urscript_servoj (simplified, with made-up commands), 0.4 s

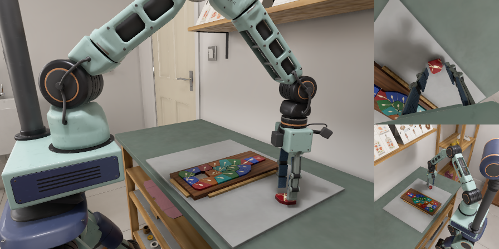R joints 30 49 8 92 -9 41 10, 524 -222 57, 0 0 -100, -46 -89 0, 54. Torso joints 346. Base. Camera -7 -606 419, 46 84 -27, 87 -49 -3
servoj([0.5221, 0.8511, 0.1413, 1.5978, -0.1652, 0.7084, 0.1752])
rq_move(156)
set_torso([0.346])
set_base([0.000, 0.000, 0.0000])

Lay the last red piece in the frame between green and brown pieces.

servoj([0.5165, 0.8743, 0.1364, 1.5933, -0.1687, 0.6873, 0.1771])
